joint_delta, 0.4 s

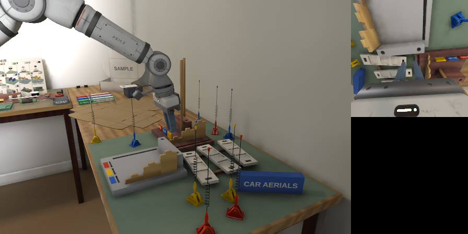R joints 16 48 75 3 47 -12, 729 -188 122, 18 -2 -98, 11 99 0, 19. Torso joints 479. Base. Camera 326 -867 431, 50 80 -33, 85 -53 -1

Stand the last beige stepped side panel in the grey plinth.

R437607310481600575500
